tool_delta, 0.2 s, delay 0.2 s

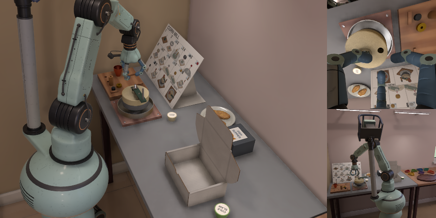R -125 907 1457, 0 100 -1, 33 0 95, 40, tips 0 -28 132, 24 14 132, -24 14 132. Base. Camera 1082, 2 60 80, 100 -3 0

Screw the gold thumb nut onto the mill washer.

R558552536499500442500t500500500i500500500m500500500
